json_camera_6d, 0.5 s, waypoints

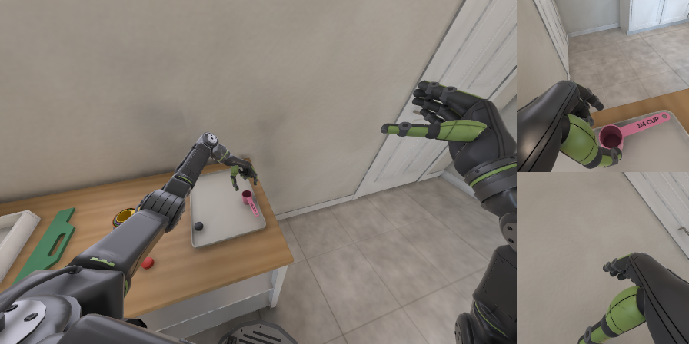R 260 -111 301, -65 -50 57, 70 -68 22, 96, tips 15 -12 123, 21 106 124, 4 106 125, -13 107 122, -28 104 102. L -50 53 712, 19 95 26, -93 26 -27, 42, tips 15 -8 124, 15 -86 125, 6 -43 74, -10 -40 66, -21 -39 60. Base. Camera 620, 0 -74 -67
{"right": {"position": [0.260, -0.111, 0.301], "rotation": [-0.276, -0.546, -0.791, 0.704, -0.675, 0.220], "gripper": 0.096, "thumb": [0.015, -0.012, 0.123], "index": [0.021, 0.106, 0.124], "middle": [0.004, 0.106, 0.125], "ring": [-0.013, 0.107, 0.122], "little": [-0.028, 0.104, 0.102]}, "left": {"position": [-0.050, 0.053, 0.712], "rotation": [0.327, 0.192, -0.925, -0.926, 0.259, -0.274], "gripper": 0.042, "thumb": [0.015, -0.008, 0.124], "index": [0.015, -0.086, 0.125], "middle": [0.006, -0.043, 0.074], "ring": [-0.010, -0.040, 0.066], "little": [-0.021, -0.039, 0.060]}, "base": [0.000, 0.000, 0.000]}

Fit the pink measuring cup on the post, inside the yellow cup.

{"right": {"position": [0.260, -0.111, 0.301], "rotation": [-0.275, -0.546, -0.791, 0.704, -0.675, 0.221], "gripper": 0.096, "thumb": [0.015, -0.012, 0.123], "index": [0.021, 0.106, 0.124], "middle": [0.004, 0.106, 0.125], "ring": [-0.013, 0.107, 0.122], "little": [-0.028, 0.104, 0.102]}, "left": {"position": [-0.051, 0.089, 0.739], "rotation": [0.328, 0.191, -0.925, -0.926, 0.258, -0.275], "gripper": 0.038, "thumb": [0.015, -0.010, 0.124], "index": [0.015, -0.084, 0.125], "middle": [0.006, -0.043, 0.075], "ring": [-0.010, -0.040, 0.066], "little": [-0.021, -0.039, 0.060]}, "base": [0.000, 0.000, 0.000]}
